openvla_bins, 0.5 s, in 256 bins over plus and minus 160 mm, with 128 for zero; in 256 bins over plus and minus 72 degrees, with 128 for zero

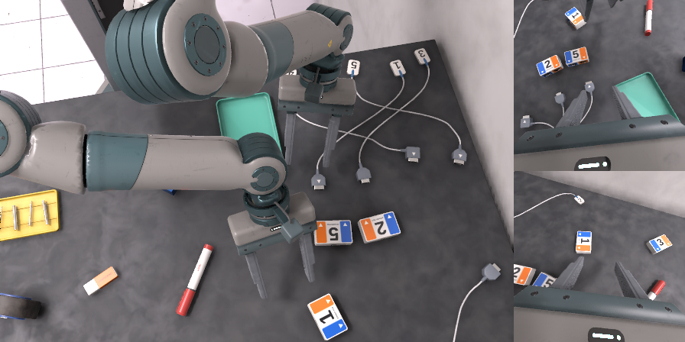R 51 191 813, 19 78 60, -95 31 -11, 76. L 98 -26 901, -4 75 66, -100 -7 3, 61. Base. Camera 1698, 0 -33 -94

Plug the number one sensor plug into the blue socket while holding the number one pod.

128 128 128 128 128 128 151 128 128 128 128 128 128 122 164 100 141
